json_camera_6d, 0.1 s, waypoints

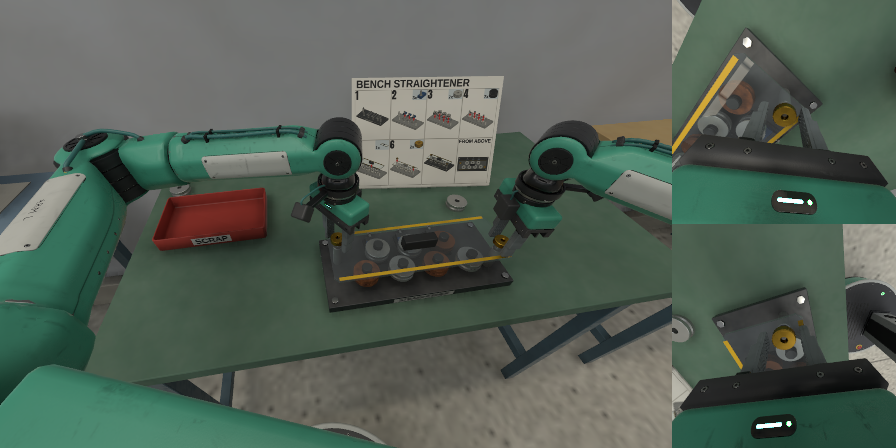R 338 35 558, 0 69 72, 4 72 -69, 42. L 4 31 562, 0 69 72, -67 -53 52, 42. Camera 527, 0 -69 -72
{"right": {"position": [0.338, 0.035, 0.558], "rotation": [0.999, -0.029, 0.032, 0.044, 0.719, -0.694], "gripper": 0.042}, "left": {"position": [0.004, 0.031, 0.562], "rotation": [-0.742, 0.482, -0.466, -0.671, -0.534, 0.515], "gripper": 0.042}}

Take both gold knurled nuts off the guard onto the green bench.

{"right": {"position": [0.339, 0.035, 0.558], "rotation": [0.989, 0.110, -0.100, -0.149, 0.717, -0.681], "gripper": 0.015}, "left": {"position": [0.004, 0.031, 0.562], "rotation": [-0.857, 0.374, -0.355, -0.516, -0.613, 0.598], "gripper": 0.015}}
